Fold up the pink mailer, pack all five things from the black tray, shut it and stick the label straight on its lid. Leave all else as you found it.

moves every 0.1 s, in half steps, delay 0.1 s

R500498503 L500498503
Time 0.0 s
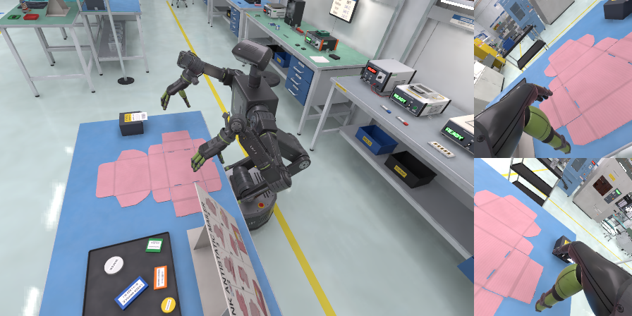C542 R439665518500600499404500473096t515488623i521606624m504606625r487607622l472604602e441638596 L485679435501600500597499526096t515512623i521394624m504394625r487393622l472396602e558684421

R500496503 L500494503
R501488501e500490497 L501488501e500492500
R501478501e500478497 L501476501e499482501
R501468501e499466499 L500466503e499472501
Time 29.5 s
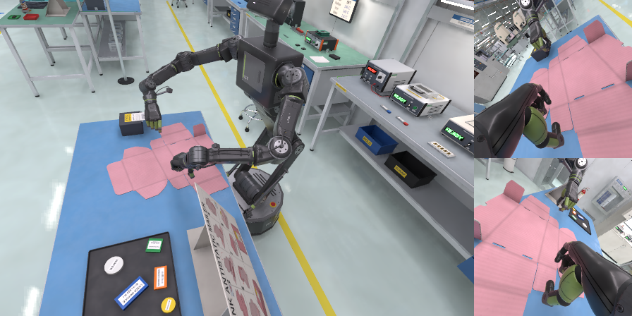C542 R412699507503600492532491406025t516519606i517575607m506543574r490540566l478539560e440642596 L458699435494600507571509430025t517481606i517425608m506456574r490460566l478461560e549649427

R479566502499506502500 L494566478497494500500
R496550502 L501552496
R502526501 L503528502
R503506502
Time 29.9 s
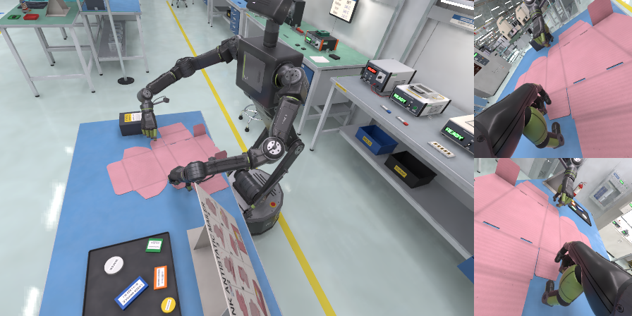C542 R409710507503600491529491405025t516519606i517575607m506543574r490540566l478539560e442647592 L457710432494600506573509432025t517481606i517425608m506456574r490460566l478461560e546653430

L502498501
R502498501
R502500501 L502500501
R503508502 L502508501
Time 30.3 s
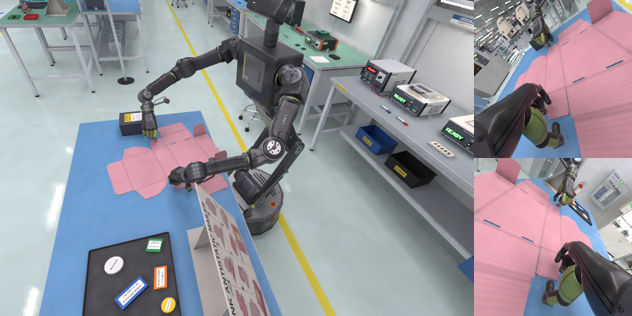C542 R409710508503600491529491405025t516519606i517575607m506543574r490540566l478539560e442647592 L457710432494600506573509432025t517481606i517425608m506456574r490460566l478461560e546653430

R504516505500502500500 L500516503
R504518505 L499518504500502500500
R505516504 L501516506
R509510494 L497510510
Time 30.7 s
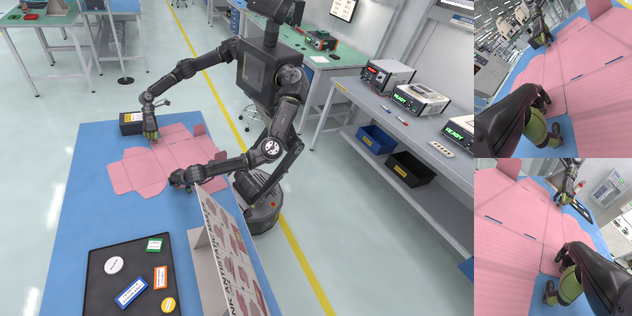C542 R409714508503600491528491405025t516519606i517575607m506543574r490540566l478539560e443649592 L456714433494600506572509431025t516481606i517425608m506456574r490460566l478461560e545654432

R514504488 L493504517
R514504483 L490504520
R512504484 L490504517
R510504490 Lt501500500
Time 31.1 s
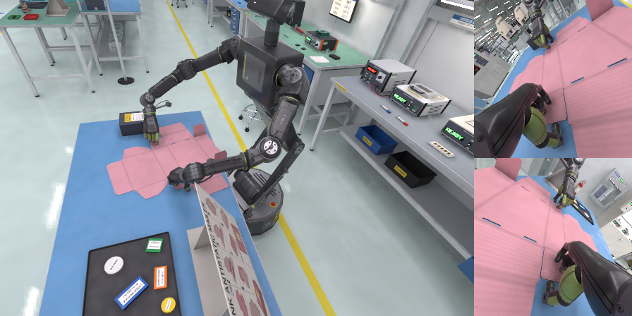C542 R411714506502600492528491405025t516519606i517575607m506543574r490540566l478539560e443649591 L454714436494600506572508431025t516481606i517425608m506456574r490460566l478461560e543654433

Rt501500500 L500504507t501499500
hold
Rt502501500
R507502497503500500500 L500502507500500500500
R506496495510500503500t502502500 L499496509493500493500
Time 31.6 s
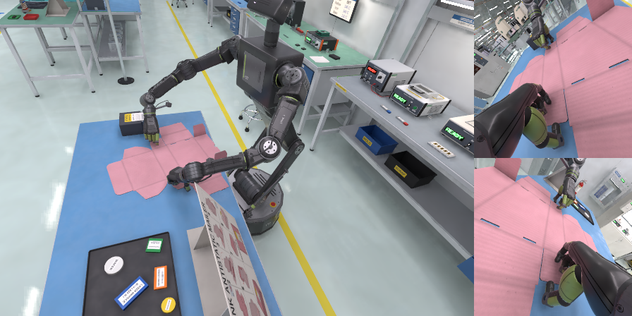C542 R411714505502600493528493404026t516518606i517575607m506543574r490540566l478539560e442649590 L454714436494600505572508431026t516482606i517425608m506456574r490460566l478461560e543654433

R507488493518500506500 L497488510488500486500e483478493
R509482491524500508500 L496484512484500481500t502498499
R511482491529500508500t502503499e483466466 L496480512479500478500
R511482491531500508500 L495480514476500475500t502497499
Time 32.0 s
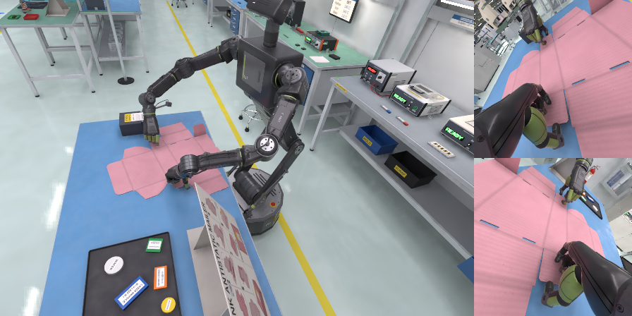C542 R411712505497599510528511405027t517517608i517575607m506543574r490540566l478539560e440644586 L454712436508599493572489431026t517482607i517426607m506456574r490460566l478461560e539649432

R511482488533500509500t502504498 L494482515476500475500
R511480485535500510500 L493482517476500475500t502496498
R512478484532500511500t502505497 L490478520478500476500
R514476481523500506500 L488474523483500483500
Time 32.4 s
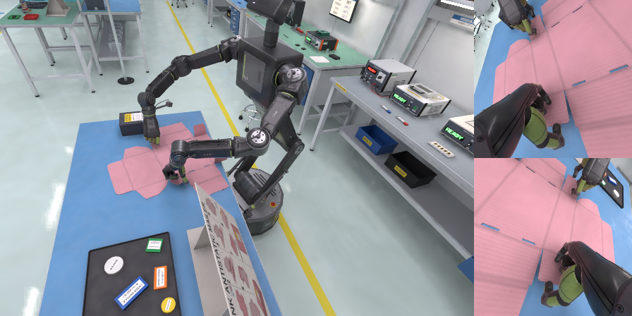C542 R412708505490593534527536411027t518517607i517575607m506543574r490540566l478539560e438638576 L454708437526593475567464435027t517483608i517425608m506456574r490460566l478461560e530644434

R518472476514500505500t500506497 L486472527490500490500t502495497
R521472471502500501500 L485472531500500500500t501494497
R523474468488500496500 L483474534509500509500
R526476464476500492500t500505496 L482478536519500518500t500494497
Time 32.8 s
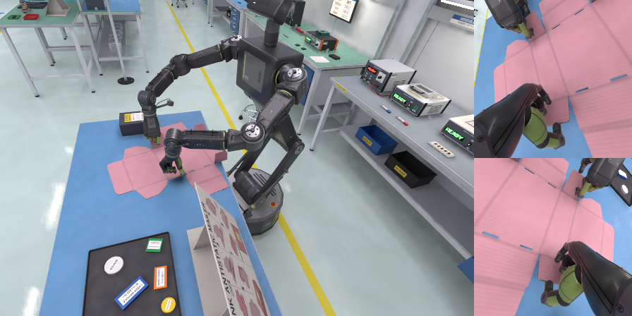C542 R415702500489593536526538411025t518518607i517575607m506543574r490540566l478539560e437635572 L451702442527593473567462436025t518481606i517425608m506456574r490460566l478461560e526641435

R526480464465500490500t500505497 L480482538524500525500t500495497
R525488466462500488500 L482488536527500527500
R523496468462500488500e505524531 L481494533529500528500t500498499
R521498471462502488500 L483498530528498530500t500500501
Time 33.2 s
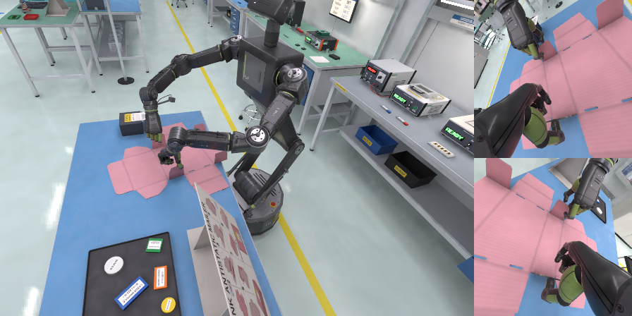C542 R420699492497599511529511405021t518523604i517575607m506543574r490540566l478539560e438639579 L446698450508599492571488431021t518476604i517425608m506456574r490460566l478461560e532645434

R520494472463502490500t500499501 L486498529526498529500t500502501
R522500476476500495500t501498501 L489502529516500519500t500502501
R521510478488500496500t501497501 L489512529507502510500t500503501e493510513
R515524479t501497501 L490524525
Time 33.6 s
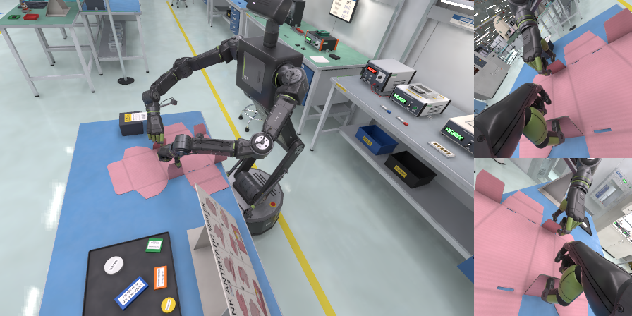C542 R424699485502600492528492404022t519521605i517575607m506543574r490540566l478539560e440644581 L442700456494600505572508431023t518479605i517425608m506456574r490460566l478461560e535651435

R512536484t500498501 L491536516t501502501
R509542491t500498501 L496542509
R504540498 L501540506t501501501
R502534501t500499501 L503534502t501501501
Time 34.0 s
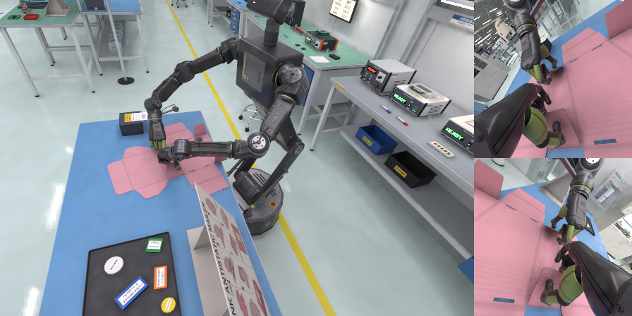C542 R425708483503600492528491404025t519519606i517575607m506543574r490540566l478539560e442648578 L440708459494600506572509431025t519481606i517425608m506456574r490460566l478461560e533654438

R503526500 L502526501
R502514501 L502514501
R500498503 L503498500
R499470504t501499500 L504472498
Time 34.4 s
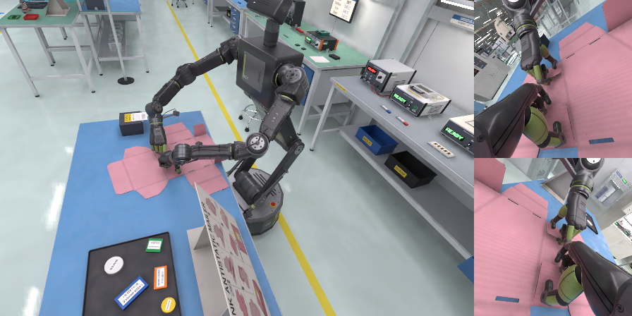C542 R426711483503600492528491404025t519519606i517575607m506543574r490540566l478539560e443650577 L440712459493600506572509431025t520481606i517425608m506456574r490460566l478461560e533655440

R498446506 L505446496t500501500
R497424510 L507424493
R497416518500498500500t499500500e479460522 L512414487500502500500t499500500
R489424539500490500500t497501500e481462530 L530424472500510500500t497499500
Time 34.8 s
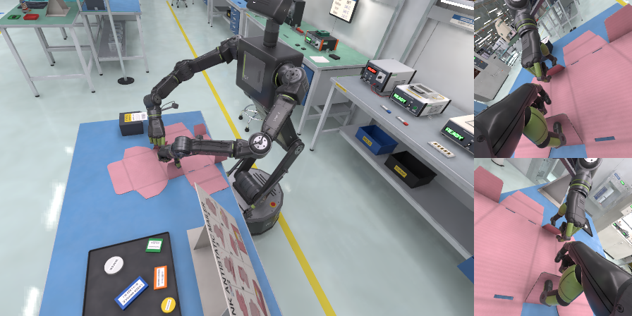C542 R424699484502600491528491404026t520518606i517575607m506543574r490540566l478539560e441646580 L441700457493600505572509431026t520482606i517425608m506456574r490460566l478461560e535652436

R484444563500482500500e488474541 L549442456501518498500
R480468582500476500500e495486548 L564468445501524498500
R481490592501472498500e501494547 L572488441502526501500
R484506597501476498500t499500500e505500551 L580506444501522498500
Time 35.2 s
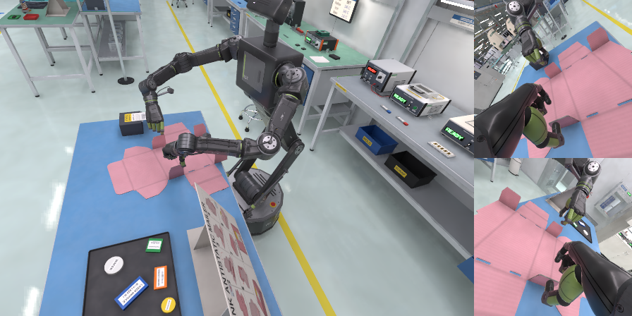C542 R420689501503600492544491411025t517519606i517575607m506543574r490540566l478539560e438639593 L455690445494600507559509420025t517481606i517425608m506456574r490460566l478461560e543647428

R493516599500482500500e510500561 L585514447501518498500
R502524597500490500500 L588524457500510500500
R508530595501496498500 L588530463500504500500
R509534593501498498500 L589532465e572500485
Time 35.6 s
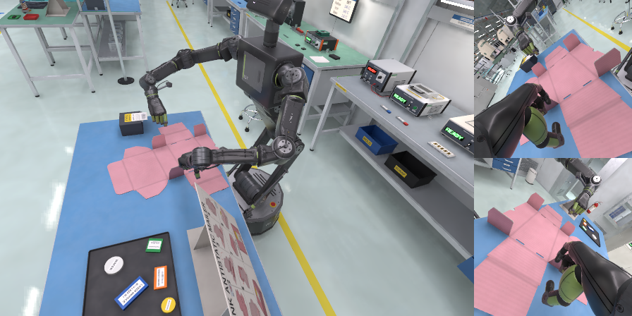C542 R420695522504600492552491415025t516519606i517575607m506543574r490540566l478539560e441640608 L473695435495600507552509415025t517481606i517425608m506456574r490460566l478461560e558647424

R511536591 L585536467
R512542583 L578542470
R509546570 L568548475
R504548542 L542548483
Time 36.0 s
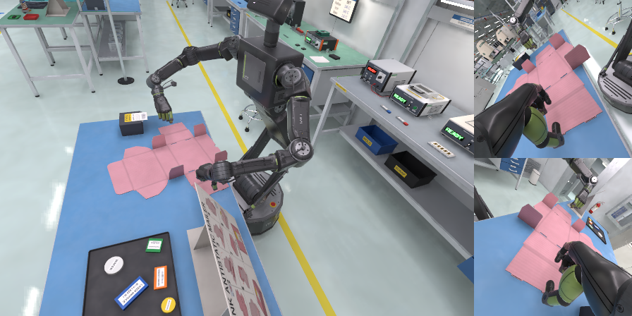C542 R422704540504600493552491415025t516519606i517575607m506543574r490540566l478539560e447640621 L490704429495600508552509415025t517481606i517425608m506456574r490460566l478461560e572648423

R502542518 L517544493
R502526504 L504526501
hold
hold
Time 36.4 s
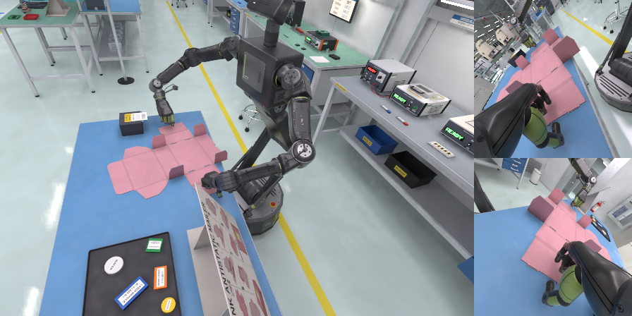C542 R421710542505600493552491415025t516519606i517575607m506543574r490540566l478539560e448642621 L492710428495600508552509415025t517481606i517425608m506456574r490460566l478461560e573650424

R503496502
hold
hold
R502504501 L501504498
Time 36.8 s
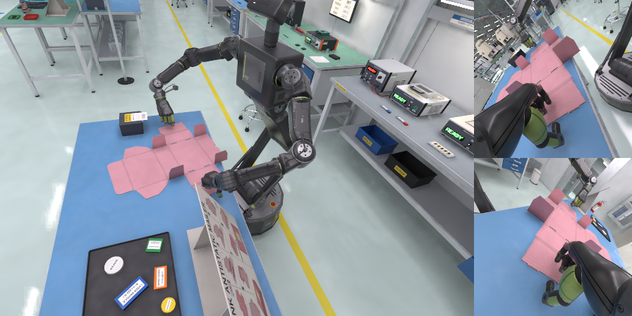C542 R422710543505600493552491415025t516519606i517575607m506543574r490540566l478539560e448642621 L492710428495600508552509415025t517481606i517425608m506456574r490460566l478461560e573650424

R504512501 L503512500
R504518501 L503518502
R503520502 L502520501
R507514497 L498514506
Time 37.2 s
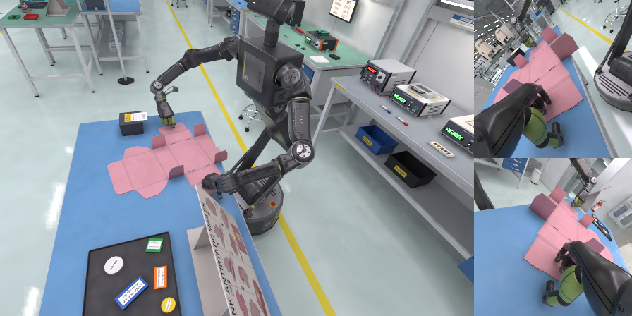C542 R422714543505600493552491415025t516519606i517575607m506543574r490540566l478539560e448644620 L492714428495600508552509415025t517481606i517425608m506456574r490460566l478461560e572651425

R510504490 L495506514
R512504484t501500500 L492504519500502500500
R513504482 L492504519
R511504485 L492504514
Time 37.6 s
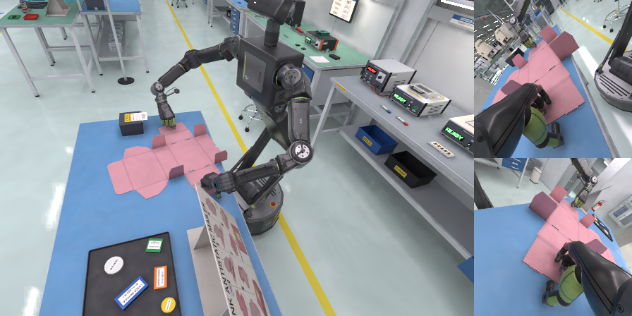C542 R423714540504600493552492415025t516519606i517575607m506543574r490540566l478539560e448644619 L491714430495600507551509415025t517481606i517425607m506456574r490460566l478461560e572652425

Re498498496 L499504509500500500500
R504504498498500499500 L501504506
hold
R506504499
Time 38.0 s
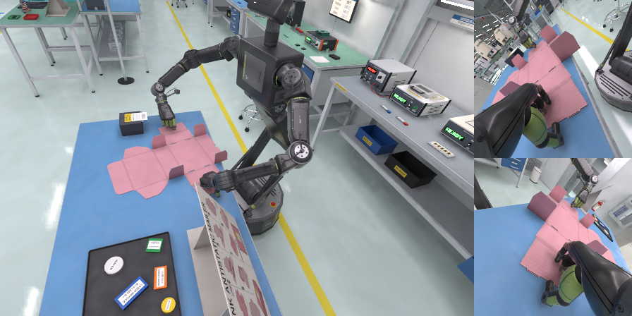C542 R424714539504600493552492415025t517519606i517575607m506543574r490540566l478539560e448644619 L490714431495600507551508415025t516481606i517426607m506456574r490460566l478461560e571652425

R506498499503500502500 L501498506495500496500t501500501
R507492497513500507500 L500492507489500492500
R506484495519500511500t500501500 L498484506481500489500i499500501
R509480494524498515500 L497480508476500485500
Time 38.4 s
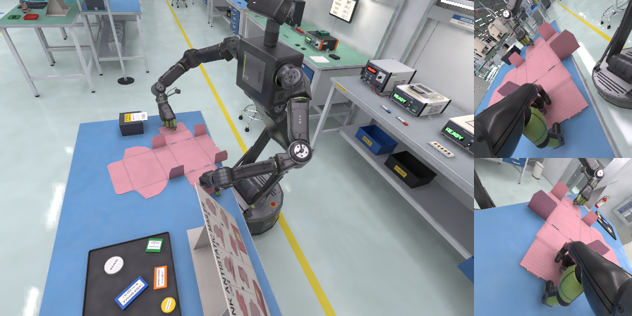C542 R424713539499600501552502414026t517518607i517575607m506543574r490540566l478539560e447642618 L490713431501600499552499414026t517482608i516426607m506456574r490460566l478461560e571650424

R510480493527498517500 L497480510471500482500
R509482491532500518500 L497482510470500481500t499498499
R508482489532500518500t500502499i499500501 L493482513470500481500t499498498e470482493
R509480487529500518500t500503499 L492480514471500482500t499497498e464484496
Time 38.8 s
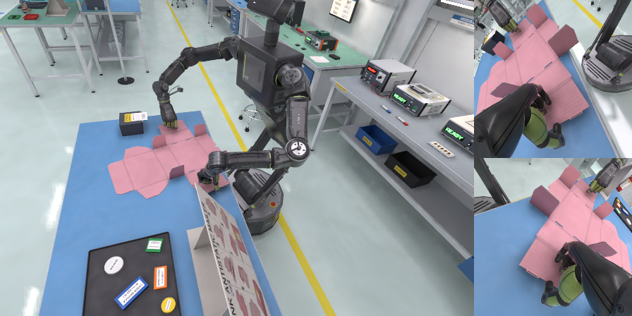C542 R425709539487596523550527418026t517518607i517574607m506543574r490540566l478539560e443639613 L490710432514596477550473418026t517483608i516426608m506456574r490460566l478461560e566647422

R512476484523500516500 L490476517475500487500t499497497i499499500e464488499
R514472481516500512500 L488472523483500490500t500496497
R518470476t499504498 L485470528494500495500t499496497i500500499
R521470471497500498500t499505497 L484470533505500504500
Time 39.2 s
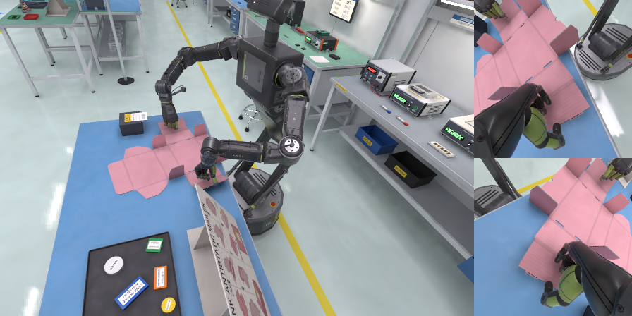C542 R426705536479591535547541422027t518517608i516575608m506543574r490540566l478539560e441637609 L488705434521591465547459422027t518483607i516425608m506456574r490460566l478461560e561645422

R522470466484500491500t499506497 L480470538516500512500t499495497
R526472464473498483500t499506496 L479474539527502517500
R527480463466498478500t499507496 L478480541533502519500t500495496
R525488461466500478500 L479488539535500520500
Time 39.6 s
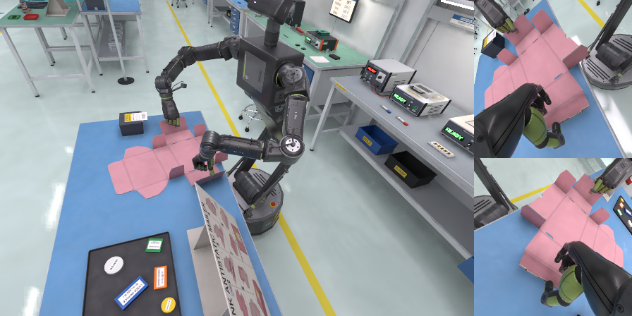C542 R431697528488598518551522417024t518520605i516575608m506543574r490540566l478539560e441637610 L483697442511597480550477417023t517479605i516426607m506456574r490460566l478461560e561645422

R523496465466500478500 L480498535535500520500t501498498
R521502468466500478500e512518514 L482502532535500520500t501501500
R516504477473500483500t500499501 L487504525527500517500t501503501
R511508485t501497502 L493508517514500508500
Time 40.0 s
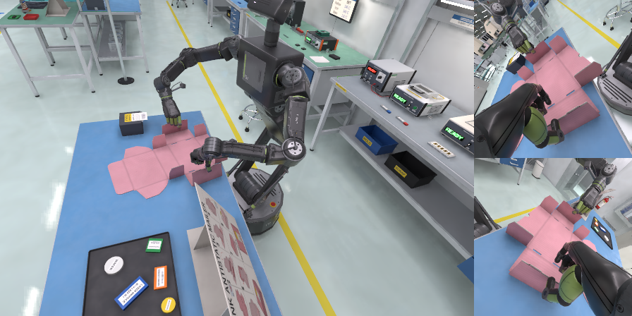C542 R435696521502600496552496415019t518525603i516575608m506543574r490540566l478539560e443640612 L479696450497600503552504415020t518476603i516426607m506456574r490460566l478461560e564649424

R500506503495500496500t501496502 L504508498506500502500t501504502
R488502523t500494502 L516504477t502505502
R479506539t500493502 L527506463t502506502
R476514547t500493503 L532514456t502507502
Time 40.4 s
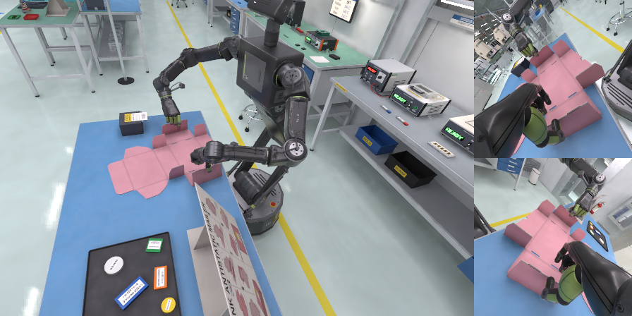C542 R433695524503600494552493415021t518523604i516575608m506543574r490540566l478539560e444640614 L481696446496600505552507415022t519478605i516426607m506456574r490460566l478461560e566648423

R474522550t500493502 L533522455t501506502
R476528547t500495502 L530528458t502505502
R480522538 L527524465
R486508529t501499500 L521508474
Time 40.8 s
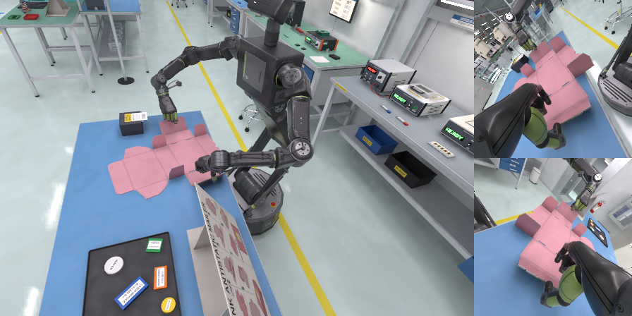C542 R428699533504600494552493415028t518516607i516575608m506543574r490540566l478539560e446640619 L486700437497600506552507415028t520484607i516426607m506456574r490460566l478461560e571648423

R490494520t500501500 L514494483t500499500
Rt499503499 L509492494t498497499
Lt497497499
Rt498502500 Lt497498500
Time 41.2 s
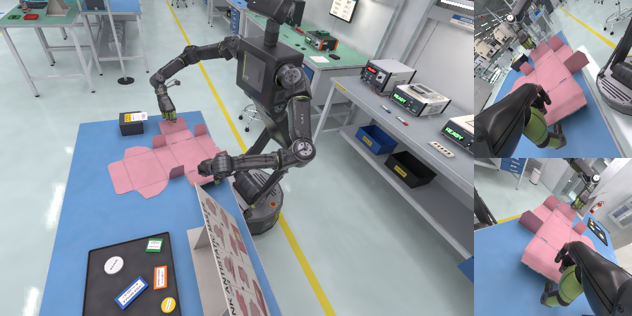C542 R426699536504600494552493415026t518518606i516575608m506543574r490540566l478539560e447639621 L488699435497600506552507415026t519482606i516426607m506456574r490460566l478461560e572647423

Lt498499500
R502498501 Lt499500502i500498503m500500501
Lt501505509i500491511m500499513r500500503l501500501
Lt502515516i501480517m499485536r499497528l502502516
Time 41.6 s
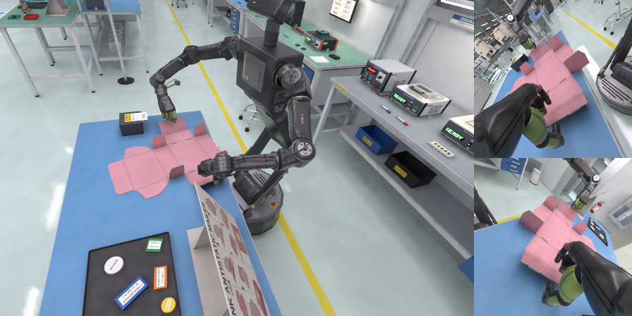C542 R426699536504600494552493415025t516519607i516575608m506543574r490540566l478539560e447639621 L488699435497600506552507415028t517482609i516422612m506457578r490460567l478461560e572647423

Lt499525515i503474513m498454547r496470552l499488540
Lt499525507i505480505m498441535r496445551l493457546
Lt498515501i503491500m499453515r498437526l492438527
Lt498506499i502497499m500477501r501464505l494451505
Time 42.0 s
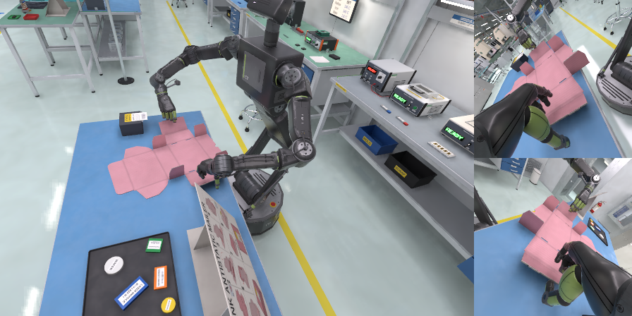C542 R426699536504600494552493415025t516519607i516575608m506543574r490540566l478539560e447639621 L488699435497600506552507415096t517509623i520396624m504401626r486411624l473424610e572647423

Lt498503500m500492500r501482498l500477495
Li501499500l501491496
R502492501 L502490501t500487501i500512501m500509500r500507499l501509504
R502476501 L502468501i500517502m500512500r500511499l500505503
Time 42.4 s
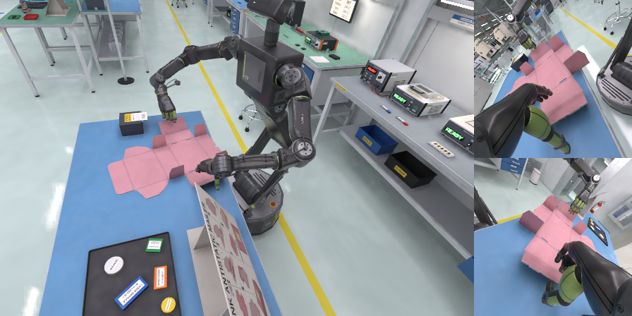C542 R426699536504600494552493415025t516519607i516575608m506543574r490540566l478539560e447639621 L488699435497600506552507415096t515510624i521397625m504396626r487396622l473401605e572647422

R504456501 L499446504t500487501m500511500r500510499l500509504
R508440499 L494432518t500492500i500504500m500511500r500510500l500504501e497474488
R520436497497500498500e496474512 L483434537t500496500i500503500m500505500r500505500
R543452494494500495500 L470460562498498499500t500496500i500503500m500505500r500505500
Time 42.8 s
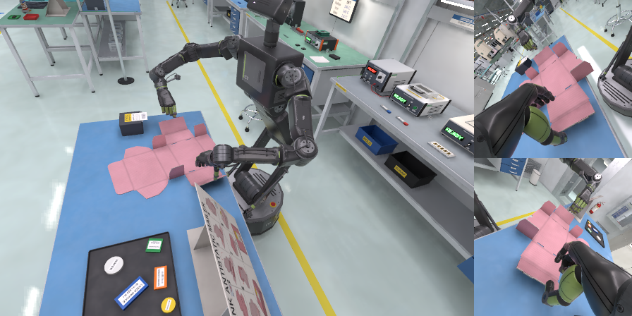C542 R428687535504600493552492415025t516519607i516575608m506543574r490540566l478539560e446634623 L486686438497600506552507415069t515495625i521411626m504410626r487411622l473411609e571643420

R567470489490500493500 L459482581497498498500t500496500i500502500m500501500r500502500
R580486488487500491500 L455494591497498498500t500501500i500499500
R583492488486500492500 L453496592497498498500t500495500i500502500m500502500
R582496485487500493500 L455496591496498499500t500501500i500499500m500501500
